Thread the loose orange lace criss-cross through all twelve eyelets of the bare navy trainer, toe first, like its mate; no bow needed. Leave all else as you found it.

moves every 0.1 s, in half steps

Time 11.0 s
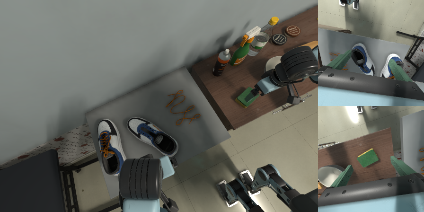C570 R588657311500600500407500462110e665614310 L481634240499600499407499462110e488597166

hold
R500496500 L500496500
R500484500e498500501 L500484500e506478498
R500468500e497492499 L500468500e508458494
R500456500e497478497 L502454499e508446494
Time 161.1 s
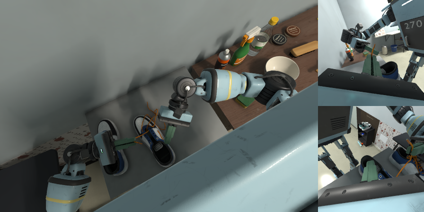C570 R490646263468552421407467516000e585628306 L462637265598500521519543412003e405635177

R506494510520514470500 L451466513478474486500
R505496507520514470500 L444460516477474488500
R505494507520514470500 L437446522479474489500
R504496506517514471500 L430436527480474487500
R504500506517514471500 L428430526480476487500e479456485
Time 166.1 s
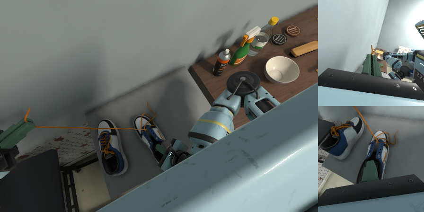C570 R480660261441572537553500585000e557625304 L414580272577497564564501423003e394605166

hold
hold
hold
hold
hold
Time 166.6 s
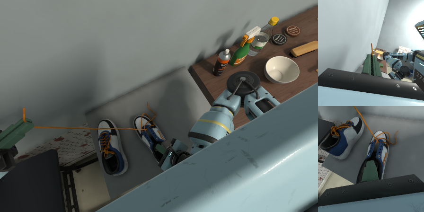C570 R480660261441572537553501585000e557625304 L414580271577497564564501423003e394605166

L505542516490500511500
L509584530482500522500
L514602534477500527500
L518600530477498527500
L521598524476498528500e502490514
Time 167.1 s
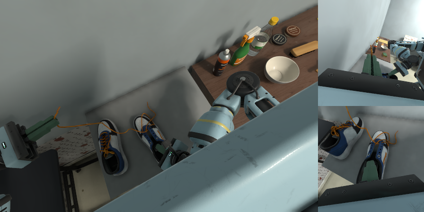C570 R480660261441572537553500585000e557625304 L416597277576517563564500423003e395605170

L525596522476498528500e502488514
L527594518476498528500e502490517
L529594517475498527500e503492520
L530590516477498527500e504490522
L532592512477500527500
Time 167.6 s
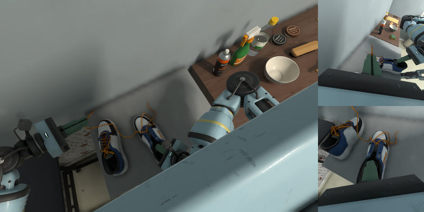C570 R480660261441572537553501585000e557625304 L423622282566548557565500424003e396603175

L537588503479504527500
L543590495479506527500
L552588482480510526500
L560584470481512524500
L561574469480514521500
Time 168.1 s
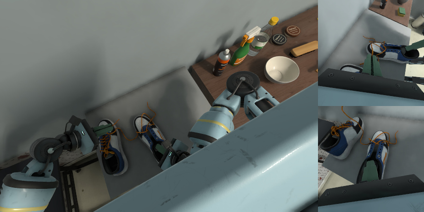C570 R480660261441572537553500585000e557625304 L436648279553574540560501420003e397602181

L561560473478516516500e513490536
L557548480475518505500
L555538485472520497500
L553530489471520492500
L548520493473518491500
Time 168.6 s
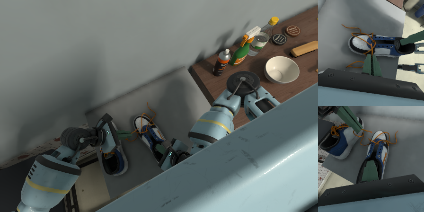C570 R480660261441572537553500585000e557625304 L451661274555583513546483413003e403603193

L529510497483512494500
L510502498
hold
L500500500
hold
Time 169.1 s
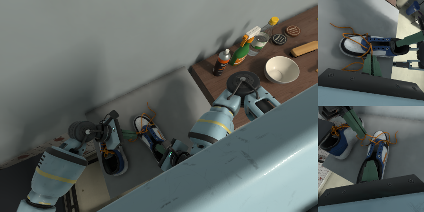C570 R480660261441572537553500585000e557625304 L455662274558582504541475412003e405604198

hold
hold
hold
R503512504 L493500496500512509500
R507526508 L488500492502524519500
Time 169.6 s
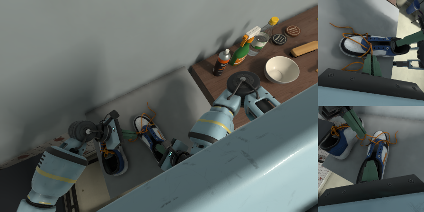C570 R480661261441572537553500585000e558625304 L454662273556583502538476411003e406604199

R507530508 L489500495502530523500
R506526501 L491504495500532522500
R504520493 L494510499500530522500
R503518490e495508497 L497514505501526521500
R504510493 L498510504501516512500
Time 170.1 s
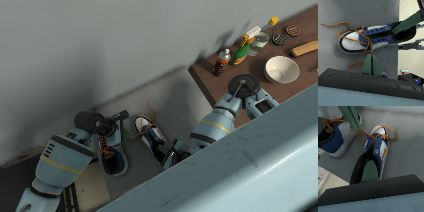C570 R482668261441572537553501585000e560629303 L452664273537592489517482403003e411600206

hold
hold
hold
L502500501
hold
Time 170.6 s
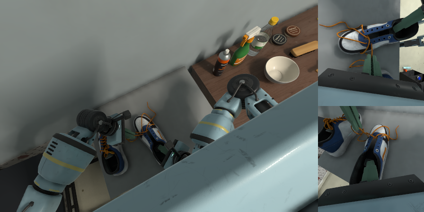C570 R482668261441572537553500585000e560629303 L452664273535593489515483403003e411600207

hold
L503500499
hold
hold
hold
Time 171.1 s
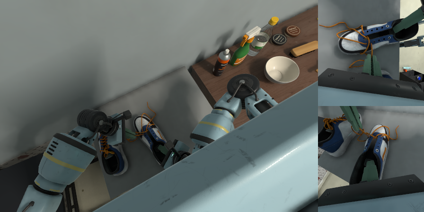C570 R482668261441572537553500585000e560629303 L452664273535593489515482403003e411600207

hold
L500500504
L498500508
hold
L499502502
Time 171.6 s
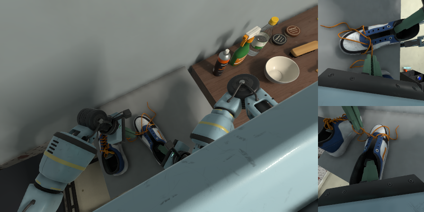C570 R482668261441572537553500585000e560629303 L452664274535593489515483403003e412600207

L503504499
L504508500
L507508499
L506508501
hold
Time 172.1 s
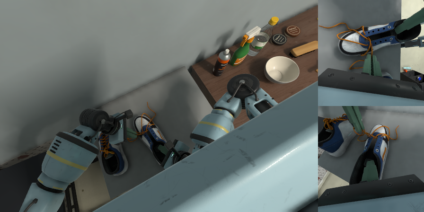C570 R482668261441572537553500585000e560629303 L453666274535593489515482403003e412601208

hold
hold
hold
hold
hold
hold
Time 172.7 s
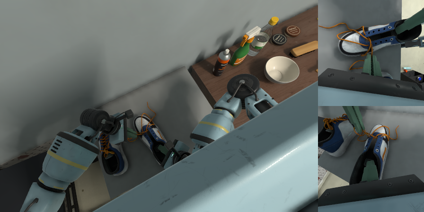C570 R482668261441572537553500585000e560629303 L453666274535593489515483403003e412601208

L500502504503514499500e507496508
L500504509504528497500
L501506512506534496500
L501506512506534496500
L501506512505534496500
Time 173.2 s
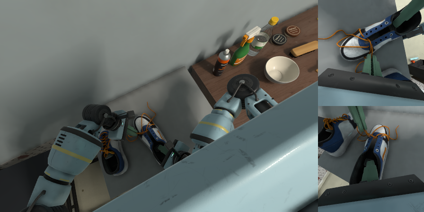C570 R482668261441572537553500585000e560629303 L453667277534593483489486402003e416602212

L501504512505534496500
R501504498 L501504512505536494500
L502506510505534496500
L505506507504526497500
L507506504503518499500
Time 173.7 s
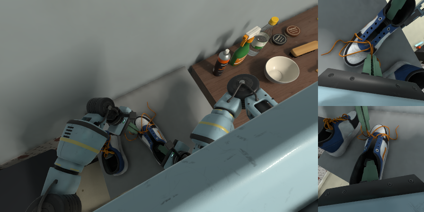C570 R482668261441572537553500585000e560629303 L454668279532592477462490408003e421605217

L507504499504510502500
L509504496503506504500
L509502496
L510502498501500503500
L510502498
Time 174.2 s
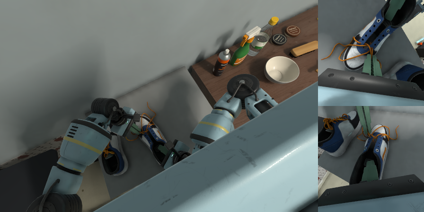C570 R482668261441572537553500585000e560629303 L456669279529593477458491410003e422605218

L508502497
L505500498
hold
L500500500
hold
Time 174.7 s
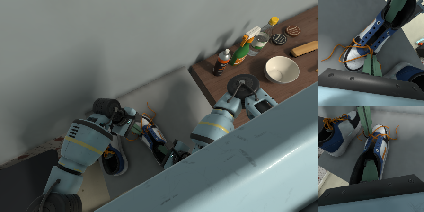C570 R482668261441572537553500585000e560629303 L457669279529593477458491410003e422605218

hold
hold
L494500504501508498500
L486498509501516494500
L489498512501522494500
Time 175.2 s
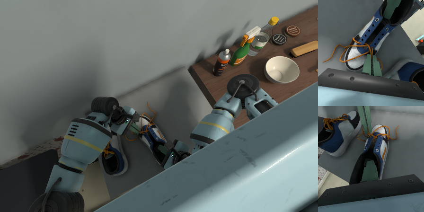C570 R482668261441572537553500585000e560629303 L456669279529592476452492412003e423605219

L494500512503526495500
L501502507504522497500
L504502500504512500500
L509502496
L509500496501502503500
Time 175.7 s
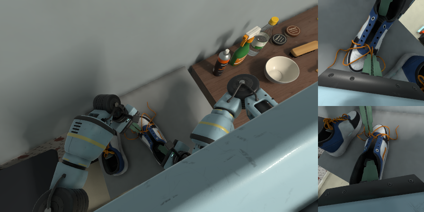C570 R482668261441572537553500585000e560629303 L456670280527593474440495420003e425606221

L509500496
L509500496
L507500495502500501500
L507498495
L504498497502500501500
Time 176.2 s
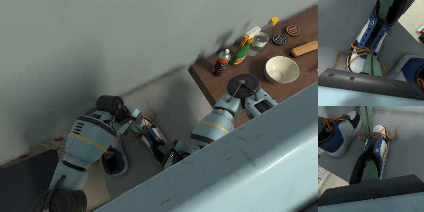C570 R482668261441572537553500585000e560629303 L458669279526593474439495421003e425605220

hold
hold
hold
hold
L501500498499492502500
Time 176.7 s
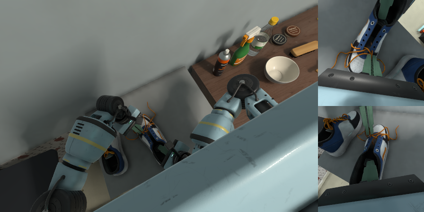C570 R482668261441572537553500585000e560629303 L458669279526593475440495420003e424605220

L504498497498486504500
L504498497498484504500
R502500496 L504498497497484501500
R506488492500504500500
R510476485500506500500
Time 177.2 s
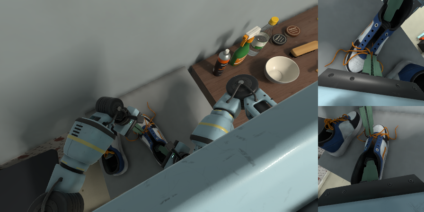C570 R483666260442572538555500584000e559629303 L459669279527593476449493414003e423605219

R512478481e479490498
R514490482e482484500 Le500492500
R512510486e487486500
R506526492e494498499
R497530501e503506499
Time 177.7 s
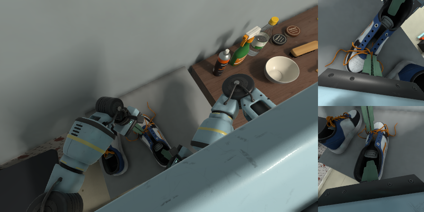C570 R485666256442572539555500583000e555626303 L459669279527593476449493414003e423604219

R493524510
R489520517
R485516524
R484504528
R484492523
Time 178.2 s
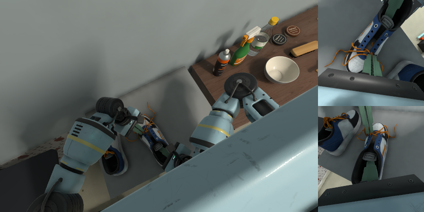C570 R483667260443572539556500583000e556626303 L459669279527593476449493414003e423604219

R489490512
R499492502
hold
hold
hold
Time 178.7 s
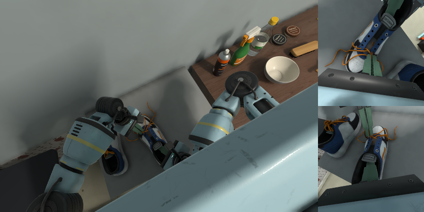C570 R482666261442572538555500583000e557625304 L459669279527593476449493414003e423604219

hold
hold
hold
R501506498
R502512496 L500500500499498502500
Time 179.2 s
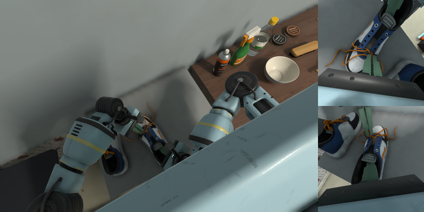C570 R482667260442572538555500583000e557625304 L459669279527593476450493414003e423604219

R502514496 L497500496499486506500
R502512496 L496500495498474508500
R502510496 L496500495498468508500
L499500497498468508500
L503500499499474511500
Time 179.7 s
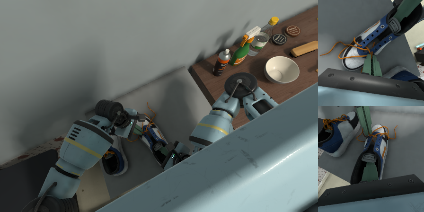C570 R482668260442571539556500583000e557626303 L458669278525595482472489405003e420602217

L504500497499482511500
L504500497499490506500
hold
R501506498 L500500500500500500500
R500500500
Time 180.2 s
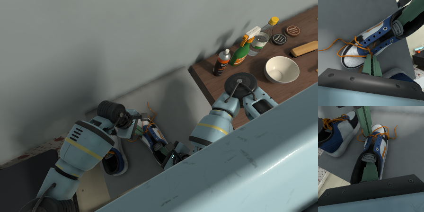C570 R482668260442571539555500583000e557626303 L459669277522596483479488403003e420601216

R499494502
R498488504
hold
hold
hold
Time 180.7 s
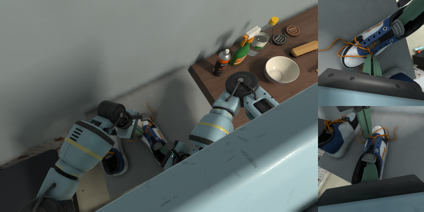C570 R482666261442572538555500583000e557625304 L459669277522596483479488403003e420600216

hold
L500500500500500500510
hold
hold
hold
L499494502501498498500
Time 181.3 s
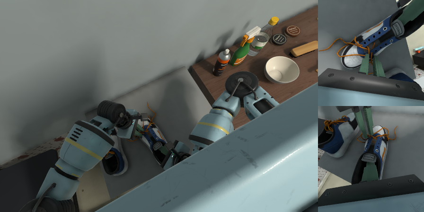C570 R482666261442572538555500583000e557625304 L459669277522596483479488403013e420600216

L499484506499494497500
L499480506497486492500
L504486502495478484500
R498500499 L505494498494470481500
L507496499495468479500
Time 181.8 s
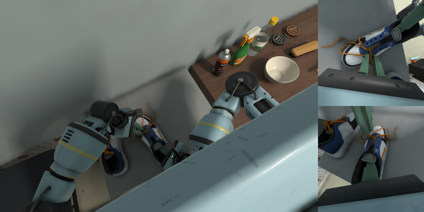C570 R482666261442572538555500583000e557625304 L459666278532593484490487401013e418602214

L509494500495468479500
L510494498493468478500
L512494499493468478500
L510494498495468479500
L510494498495468479500
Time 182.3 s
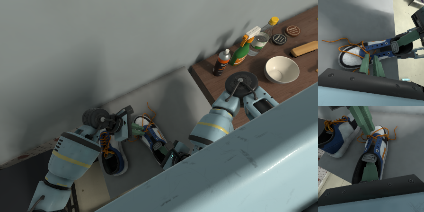C570 R482666261442572538555500583000e557625304 L462664278555584494519481404013e412606208

L512494499493468478500
L512496499493468478500e481512472
Re496492503 L512496499494468481500
L512496499494468481500
L511494501495470479500
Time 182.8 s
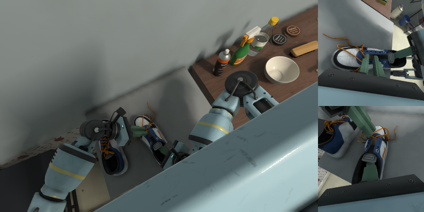C570 R482666261442572538556500583000e556624304 L465663278568573507540471413013e407610200

L511500501496474482500
L513504500496480487500
L512508499497488492500
L506504501
hold
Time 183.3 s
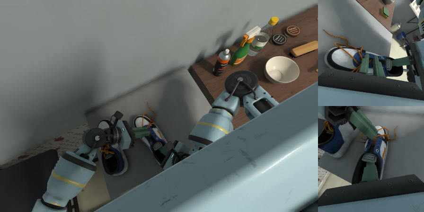C570 R482666261442572538555500583000e556624304 L468664278574565518552463423013e405614195

hold
hold
L500502500
L504506500
L506510501
L507510499
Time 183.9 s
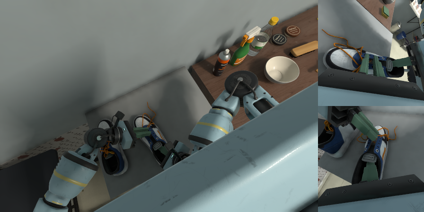C570 R482666261442572538555500583000e556624304 L469665278574565518552463423013e406614196

L504510500
L504510497
L501510498
L501508498
L501506498
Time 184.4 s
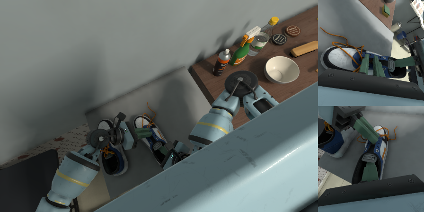C570 R482666261442572538555500583000e556624304 L470667277574565518552463423013e406616196

L502506496
L502508496
L500500500
hold
hold
